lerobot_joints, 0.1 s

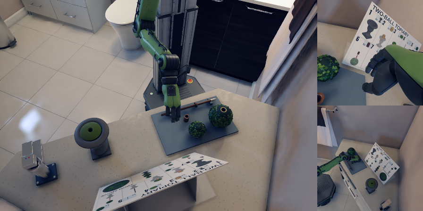R joints 5 21 96 -53 26, 559 -323 128, 24 -8 -97, 91 -31 25, 24, tips 15 27 124, 24 66 125, 6 66 125, -10 40 66. Torso joints 825. Base. Camera 976 -577 896, -52 23 -82, 39 92 1
{"j1.pos": 5.1, "j2.pos": 20.5, "j3.pos": 96.3, "j4.pos": -53.0, "j5.pos": 26.3, "grip.pos": 25, "thumb_x.pos": 15.2, "thumb_y.pos": 27.3, "thumb_z.pos": 124.5, "index_x.pos": 23.5, "index_y.pos": 66.2, "index_z.pos": 125.1, "middle_x.pos": 6.0, "middle_y.pos": 66.2, "middle_z.pos": 125.3, "ring_x.pos": -9.7, "ring_y.pos": 40.1, "ring_z.pos": 66.1, "t1.pos": 824.7, "forward.pos": 0.0, "left.pos": 0.0, "turn_left.pos": 0.0}

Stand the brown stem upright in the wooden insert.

{"j1.pos": -2.4, "j2.pos": 15.5, "j3.pos": 102.2, "j4.pos": -46.8, "j5.pos": 19.9, "grip.pos": 24, "thumb_x.pos": 15.1, "thumb_y.pos": 28.0, "thumb_z.pos": 124.0, "index_x.pos": 23.5, "index_y.pos": 65.4, "index_z.pos": 125.1, "middle_x.pos": 6.0, "middle_y.pos": 66.0, "middle_z.pos": 124.8, "ring_x.pos": -9.8, "ring_y.pos": 40.1, "ring_z.pos": 66.3, "t1.pos": 824.8, "forward.pos": 0.1, "left.pos": 0.0, "turn_left.pos": 0.0}
